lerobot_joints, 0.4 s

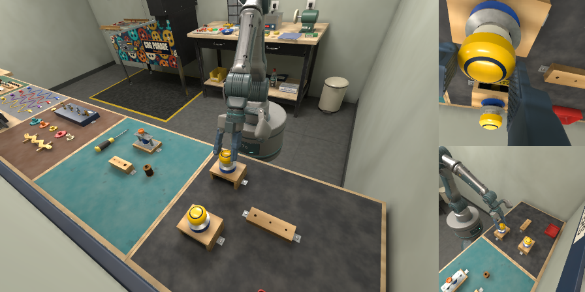R joints -10 3 123 -3 28 18, 522 82 132, 44 5 -90, 8 99 10, 56. Torso joints 65. Camera 966 310 651, -63 -39 -68, -45 89 -10
{"j1.pos": -10.2, "j2.pos": 3.1, "j3.pos": 122.7, "j4.pos": -3.1, "j5.pos": 28.1, "j6.pos": 18.3, "grip.pos": 62, "t1.pos": 64.7}

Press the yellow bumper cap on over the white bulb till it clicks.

{"j1.pos": -9.5, "j2.pos": 5.3, "j3.pos": 124.6, "j4.pos": -0.6, "j5.pos": 23.8, "j6.pos": 16.1, "grip.pos": 52, "t1.pos": 64.6}
